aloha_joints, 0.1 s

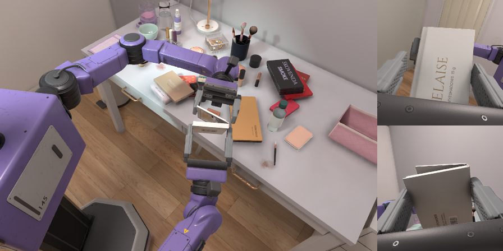R joints 90 20 79 82 72 -58 56, 522 143 367, -4 87 49, 100 5 -1, 85. L joints 80 65 101 84 158 90 -112, 530 210 358, -7 -99 15, -99 9 8, 94. Torso joints 710. Camera 524 -225 882, -9 59 -80, 99 15 0
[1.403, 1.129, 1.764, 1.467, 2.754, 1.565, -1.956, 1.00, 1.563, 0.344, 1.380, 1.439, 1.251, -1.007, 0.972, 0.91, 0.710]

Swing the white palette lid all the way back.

[1.381, 1.247, 1.794, 1.598, 2.846, 1.343, -1.989, 1.00, 1.562, 0.344, 1.381, 1.440, 1.252, -1.007, 0.970, 0.83, 0.710]
